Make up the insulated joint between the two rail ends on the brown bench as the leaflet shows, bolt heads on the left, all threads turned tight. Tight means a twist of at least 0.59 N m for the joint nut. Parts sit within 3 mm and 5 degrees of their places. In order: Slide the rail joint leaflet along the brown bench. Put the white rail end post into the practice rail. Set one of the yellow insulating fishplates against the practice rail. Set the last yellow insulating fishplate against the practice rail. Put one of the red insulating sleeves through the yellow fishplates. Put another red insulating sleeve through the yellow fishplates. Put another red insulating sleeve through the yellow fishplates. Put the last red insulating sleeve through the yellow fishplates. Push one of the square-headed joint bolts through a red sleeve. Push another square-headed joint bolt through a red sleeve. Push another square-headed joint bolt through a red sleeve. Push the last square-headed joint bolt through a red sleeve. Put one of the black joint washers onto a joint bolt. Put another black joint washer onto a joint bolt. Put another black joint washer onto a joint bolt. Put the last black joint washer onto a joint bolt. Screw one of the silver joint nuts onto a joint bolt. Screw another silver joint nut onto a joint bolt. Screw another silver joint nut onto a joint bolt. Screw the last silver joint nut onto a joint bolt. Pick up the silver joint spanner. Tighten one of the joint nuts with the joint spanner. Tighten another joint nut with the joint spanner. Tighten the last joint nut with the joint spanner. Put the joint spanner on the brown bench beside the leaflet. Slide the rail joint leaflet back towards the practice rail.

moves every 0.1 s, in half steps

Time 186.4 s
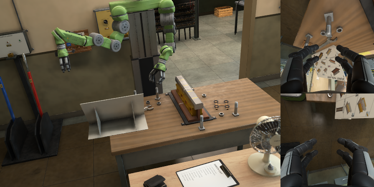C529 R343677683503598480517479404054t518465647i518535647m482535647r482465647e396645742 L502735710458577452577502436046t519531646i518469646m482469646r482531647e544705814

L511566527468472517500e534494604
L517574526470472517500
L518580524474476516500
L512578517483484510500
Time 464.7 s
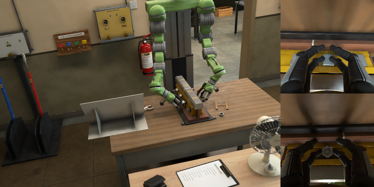C529 R544762661570570512483500599050t519466647i518533647m482524649r482476649e513716730 L581761668442581490516500401011t518514647i518486647m482486646r482514646e616704752

Rt500498500i500503500m500510498r500490498
Rt500501500i500499500m500508498r500492498
Rt500503500i500497500m500504499
R500492502499500510500t500503500r500499499
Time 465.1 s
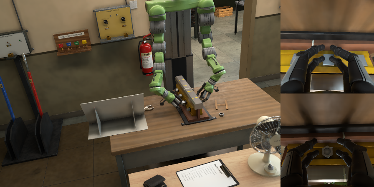C529 R544762661570570512483500599050t519467647i518533647m482532647r482468647e513716730 L581761668442581490516500401011t518514647i518486647m482486646r482514646e616704751

R504478504495500530500m500499500
R506468505491500545500 Lr500505502
R508466505491500549500
R506474503494500538500
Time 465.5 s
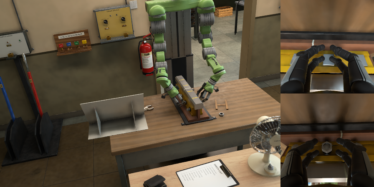C529 R545757661549587508484500599048t519468647i518532647m482532647r482468647e517716732 L581761668442581490516500401011t518514647i518486647m482486647r482514646e616704751

Lm500499501
R498498502500498504500 Lm500501500
R496500502500498500500
hold
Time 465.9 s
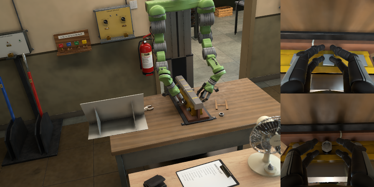C529 R545756661542591507483500599048t519468647i518532647m482532647r482468647e518715732 L581761668442581490516500401011t518514647i518486647m482485647r482514646e616704751

Lm500501499
R499500506t500505500i500494500m500495500r500505500
R497500514 Lr500505503
R496500520t500505500i500495500m500495500r500505500
